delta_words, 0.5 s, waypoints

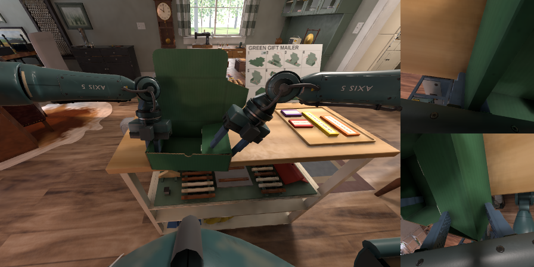R 69 286 277, -51 86 -4, 86 51 -3, 59. L -146 333 283, -1 95 -31, 100 1 -3, 9. Base. Camera 1203, 0 64 77, 100 0 0

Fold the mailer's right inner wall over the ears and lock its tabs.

R left 2 down 21 away 3 tipnear 10 ccw 4 tipright 18 close 13 L right 1 down 1 tipaway 0 close 9 B500500500
